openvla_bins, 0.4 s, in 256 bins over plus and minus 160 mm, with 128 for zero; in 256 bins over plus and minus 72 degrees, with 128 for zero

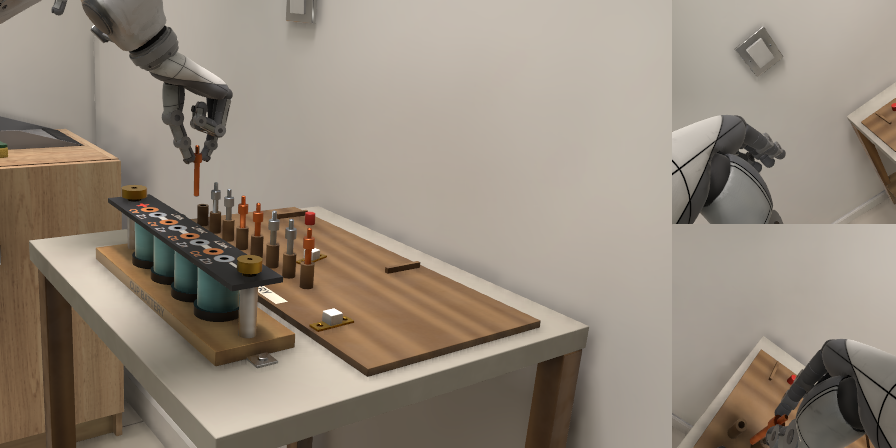R -196 -101 1077, -4 95 30, 82 -15 56, 1, tips 17 40 134, 18 64 135, 7 49 68, -11 47 60. L -367 -334 1185, -7 96 28, -81 11 -58, 104, tips 9 10 133, 25 -112 135, 6 -113 135, -11 -113 131. Base. Camera 343, 7 -96 -28

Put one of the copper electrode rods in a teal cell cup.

116 129 53 128 128 128 1 128 128 128 128 128 128 128 128 128 128 128 128 128 128 128 128 128 128 255 128 128 128 128 128 128 128 128 128 128 128 128 128 128 128
